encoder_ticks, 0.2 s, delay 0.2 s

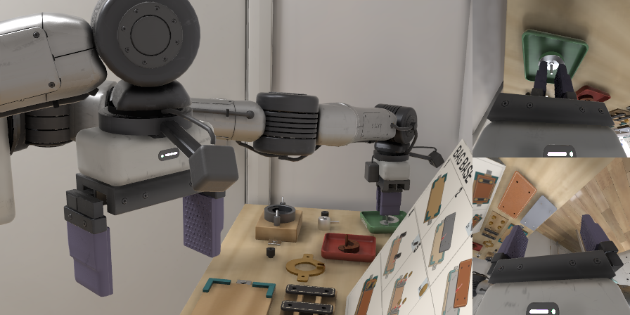R joints 101 4 -82 65 -83 103 -118, 582 39 268, 0 0 -100, 0 -100 0, 94. L joints 85 44 102 53 88 81 133, 273 842 40, 0 0 -100, 77 -64 0, 17. Torso joints 360. Base. Camera 979 -241 473, -71 66 -25, 68 73 0
3201,2091,1116,2784,1099,3216,711,94,3016,2553,3204,2650,3048,2972,3556,17,360,0,0,2048

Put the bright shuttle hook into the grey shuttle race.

3201,2091,1116,2784,1099,3216,711,94,3004,2555,3218,2644,3052,2964,3560,17,360,0,0,2048
